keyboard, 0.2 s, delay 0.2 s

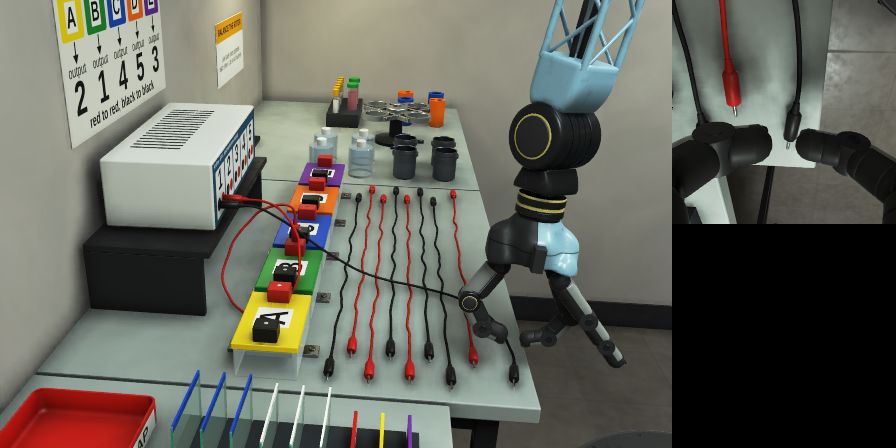R 247 503 791, -9 99 -11, 99 7 -15, 15, tips 0 -20 158, 30 122 159, 0 18 160, -30 125 157. Base. Camera 550, 1 39 92, 100 -2 0

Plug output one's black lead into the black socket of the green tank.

> f11 e1 x1
